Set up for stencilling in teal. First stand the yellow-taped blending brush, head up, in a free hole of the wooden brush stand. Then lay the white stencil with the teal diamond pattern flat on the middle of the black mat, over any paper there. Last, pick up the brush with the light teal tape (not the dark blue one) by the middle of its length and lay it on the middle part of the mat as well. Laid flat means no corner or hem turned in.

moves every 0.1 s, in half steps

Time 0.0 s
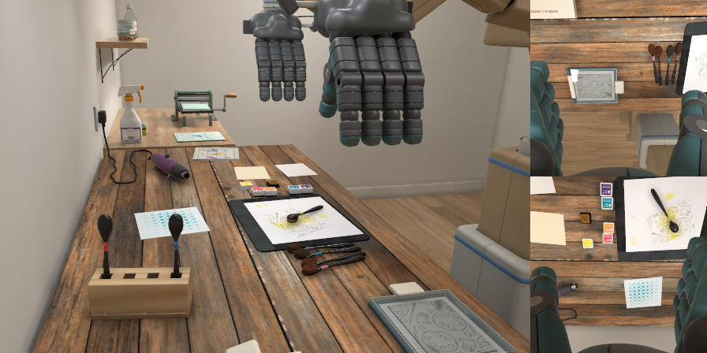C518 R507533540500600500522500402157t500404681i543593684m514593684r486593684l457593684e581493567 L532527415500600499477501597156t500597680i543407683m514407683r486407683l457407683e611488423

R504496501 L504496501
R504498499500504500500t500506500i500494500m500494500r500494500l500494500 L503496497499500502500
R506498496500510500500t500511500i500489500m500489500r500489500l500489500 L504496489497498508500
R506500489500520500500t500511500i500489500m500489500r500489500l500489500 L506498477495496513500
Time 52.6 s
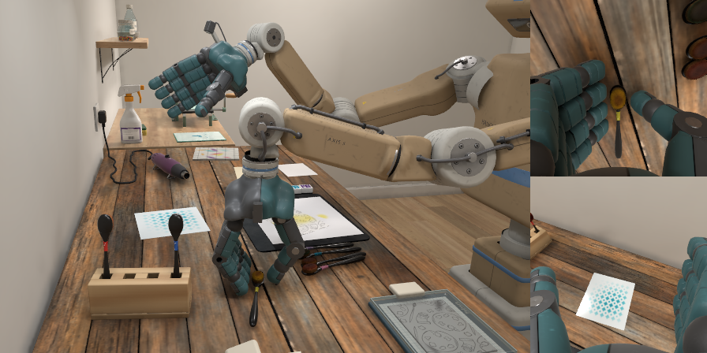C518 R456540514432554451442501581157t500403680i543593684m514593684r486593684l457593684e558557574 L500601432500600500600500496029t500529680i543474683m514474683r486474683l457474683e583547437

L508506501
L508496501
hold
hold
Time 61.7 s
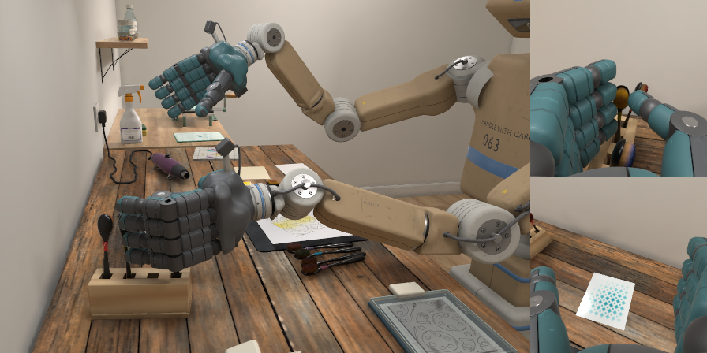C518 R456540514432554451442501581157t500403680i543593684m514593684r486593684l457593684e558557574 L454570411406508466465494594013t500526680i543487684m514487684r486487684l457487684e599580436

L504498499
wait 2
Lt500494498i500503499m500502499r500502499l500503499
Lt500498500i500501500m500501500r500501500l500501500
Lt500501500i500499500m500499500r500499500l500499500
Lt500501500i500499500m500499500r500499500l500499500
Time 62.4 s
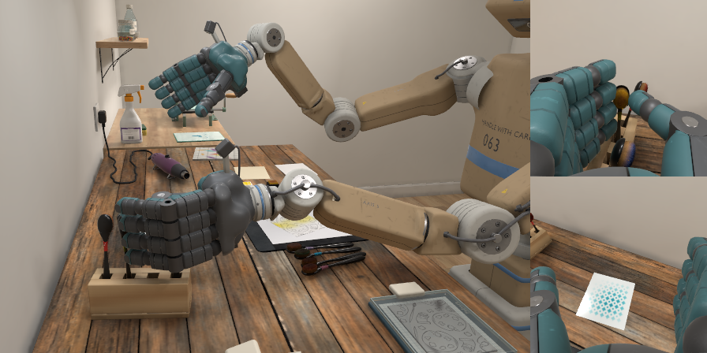C518 R456540514432554451442501581157t500403680i543593684m514593684r486593684l457593684e558557574 L454571411406508466465494594014t500527681i543486684m514486684r486486684l457486684e599580436

Lt500502500i500498500m500498500r500498500l500498500
Lt500502500i500497500m500497500r500497500l500497500
Lt500506500i500493500m500492500r500493500l500493500
Lt500508500i500488500m500487500r500488500l500488500
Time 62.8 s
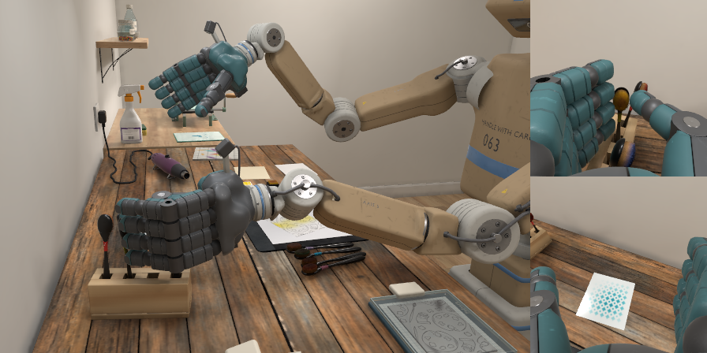C518 R456540514432554451442501581157t500403680i543593684m514593684r486593684l457593684e558557574 L454571411406508466465494594019t500528681i543484684m514484684r486484684l457484684e599580436

Lt500505500m500490500
Lt500502500
Lt500498499
Lt500497499
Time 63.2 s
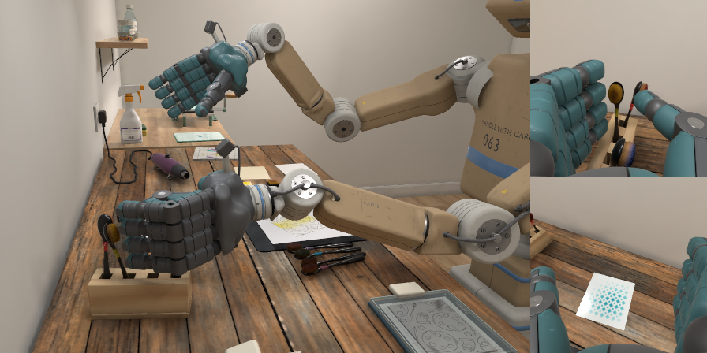C518 R456540514432554451442501581157t500403680i543593684m514593684r486593684l457593684e558557574 L454571411406508466465494594035t500533681i543473684m514473684r486473684l457473684e599580436

hold
Lt500498500
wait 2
R503498497506496502500 L503486499
R502500494511492506500 L501476498
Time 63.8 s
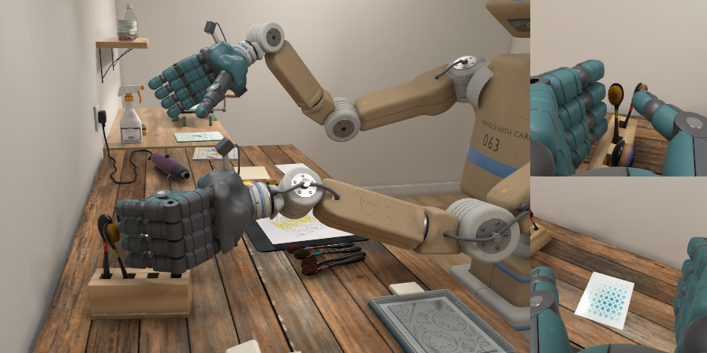C518 R456541514432554451440498580157t500403680i543593684m514593684r486593684l457593684e558557574 L454569411406508466465494594032t500531680i543473684m514473684r486473684l457473684e598580436

R500502487518486510500 L499462496
R499504485525480513500 L498452495
R496506480533476516500 L497438497
R497508478538472520500 L499430496498500499500t500502500i500498500m500498500r500498500l500498500
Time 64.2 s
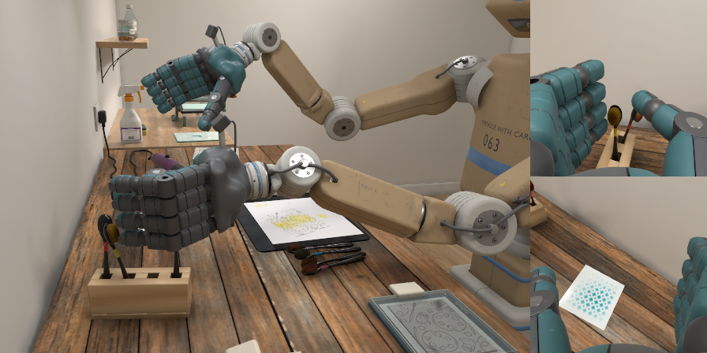C518 R455543510434557451429475566157t500403680i543593684m514593684r486593684l457593684e558556570 L452559411406508466465494594032t500531680i543473684m514473684r486473684l457473684e596576435

R498512474540468520500 L506430494491500495500t500508500i500492500m500492500r500492500l500492500
R498510474540468518500 L511440493484500490500t500513500i500487500m500487500r500487500l500487500
R498510474540466518500 L516450491475502487500t500512500
R500512475538466518500 L522458486465504484500i500492499m500492499r500492499l500492499
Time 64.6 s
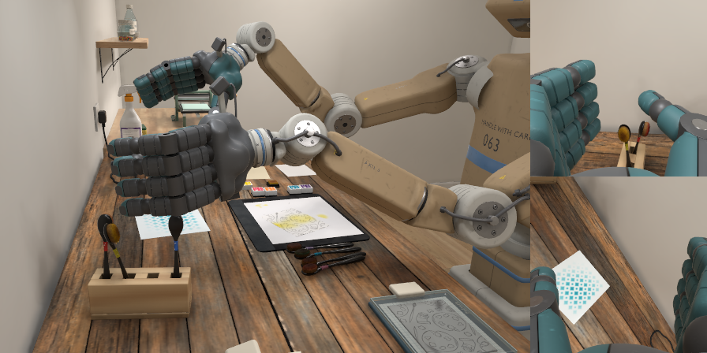C518 R454546504438562453422448535157t500403680i543593684m514593684r486593684l457593684e557553564 L454547409407511465466511594054t500541681i543461684m514461684r486461684l457461684e594571433

R500512475538466518500 L526466481459504479500
R503510473536464517500 L527472482455506476500
R503508473537464515500 L529474485454508475500
R502510475537464515500 L529474485452508475500
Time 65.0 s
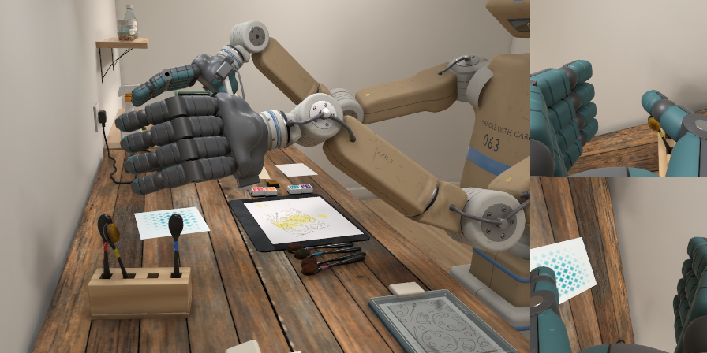C518 R453549499443568455425434496157t500403680i543593684m514593684r486593684l457593684e556549558 L460542405408516465476548585059t500544680i543458683m514458683r486458683l457458683e595571428

R505510474537462515500 L528474486452510475500
R506512477536462513500 L527476488452510475500
R509510475536462513500 L529478489450512474500
R510508476535460510500 L530478492450514472500
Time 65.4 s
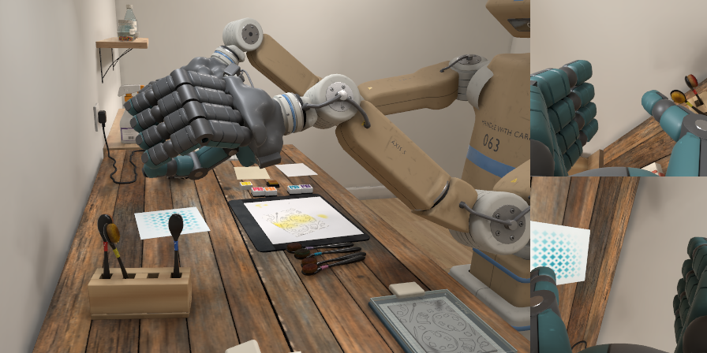C518 R454553493449575458439434456157t500403680i543593684m514593684r486593684l457593684e555543551 L466538403408521466495579561059t500544680i543458683m514458683r486458683l457458683e595570424

R514510477535460510500 L531480490450516472500
R516510478535458510500 L530480493450516472500
R518510479533458509500 L530484493450518472500
R521506482531458509500 L531482496449520471500
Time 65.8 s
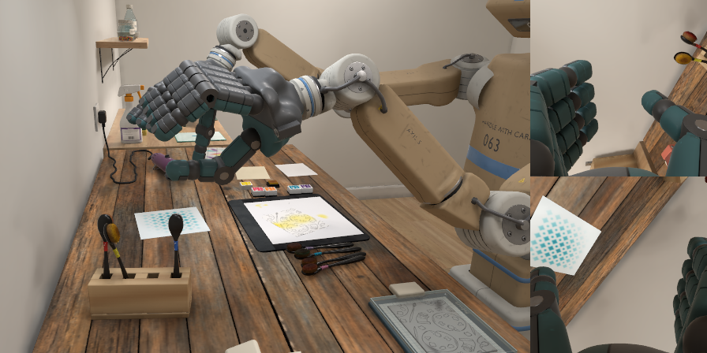C518 R456556488456582463463446424157t500403680i543593684m514593684r486593684l457593684e555535545 L472535401409528469520594526059t500544680i543458683m514458683r486458683l457458683e596568420

R525510483531456509500 L532486494449522471500
R525510483531456509500 L533486497448522473500
R526508486529456508500 L533490497448524473500
R528508486527454507500 L532492499449526471500
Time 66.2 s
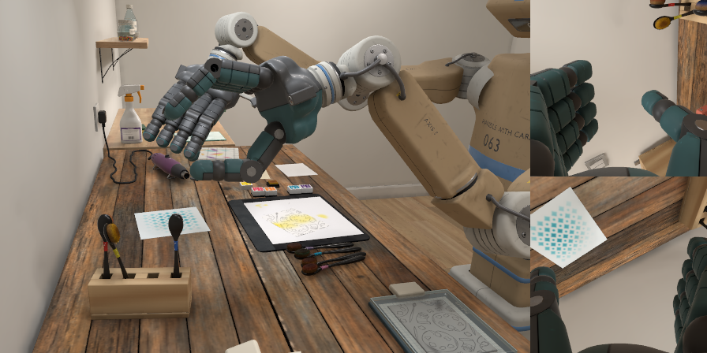C518 R461559484463587468496464407157t500403680i543593684m514593684r486593684l457593684e556530539 L479533400411535472541590483059t500544680i543458683m514458683r486458683l457458683e598567415

R529510489526454509500 L532492499449526471500
R529508489525454509500 L534492501450528472500
R529508491521460505500 L534494501450530472500
R525504494517466506500 L534496501450530472500
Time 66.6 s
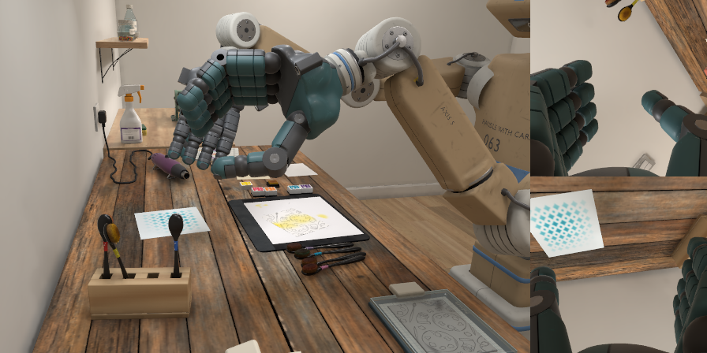C518 R465561480468591473529482406157t500403680i543593684m514593684r486593684l457593684e558527535 L486533399413544476549565442059t500544680i543458683m514458683r486458683l457458683e599564410

R520502498513476505500 L534496501450532472500
R515502501508486503500 L535496504450534474500
R512498502504492501500 L535498502452534475500
L535500502454534473500
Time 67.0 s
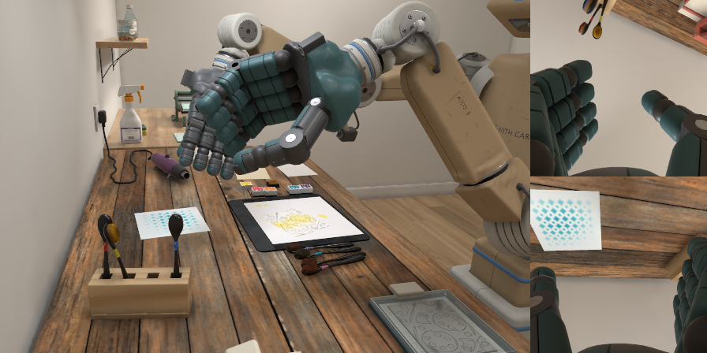C518 R467562480469592475539488409157t500403680i543593684m514593684r486593684l457593684e558527534 L493534399417552479540528413059t500544680i543458683m514458683r486458683l457458683e601562405

L530498504459532477500
L526498505466528482500
L520498503475520487500
L515496501486512491500
